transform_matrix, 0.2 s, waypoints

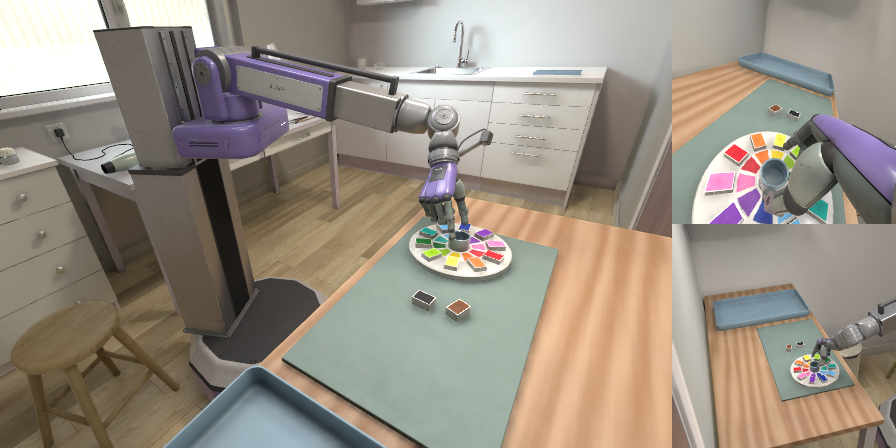R 674 -287 873, 37 -16 -92, -41 -91 0, 35, tips 14 10 122, 15 85 123, 6 35 84, -8 31 76, -18 31 68. Base. Camera 587 -959 1245, -22 85 -48, 97 22 -6
matrix: 0.833 -0.415 0.367 0.674 -0.381 -0.910 -0.164 -0.287 0.402 -0.003 -0.916 0.873; gripper: 0.035; thumb: 0.014 0.010 0.122; index: 0.015 0.085 0.123; middle: 0.006 0.035 0.084; ring: -0.008 0.031 0.076; little: -0.018 0.031 0.068
base: 0.000 0.000 0.000

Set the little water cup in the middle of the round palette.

matrix: 0.833 -0.415 0.367 0.655 -0.381 -0.910 -0.165 -0.277 0.402 -0.003 -0.916 0.920; gripper: 0.043; thumb: 0.014 0.005 0.122; index: 0.015 0.089 0.122; middle: 0.007 0.036 0.086; ring: -0.008 0.031 0.077; little: -0.018 0.032 0.070
